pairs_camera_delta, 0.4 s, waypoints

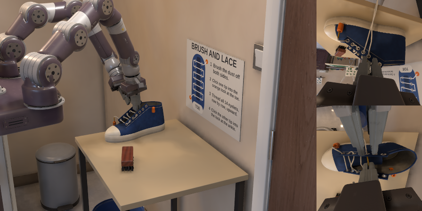R -90 7 1884, 11 87 48, 80 -36 48, 2. L -120 -21 1928, 44 85 -31, 84 -27 46, 12. Base. Camera 782, -1 -94 -35

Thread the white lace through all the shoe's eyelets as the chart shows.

R: position x=+2 y=-10 z=-5 rotation rx=-4.5 ry=+1.1 rz=-3.1 grip=-2 | L: position x=+2 y=-13 z=-8 rotation rx=+0.3 ry=-1.8 rz=+2.9 | base forward=+0 left=+0 turn_left=+0.0
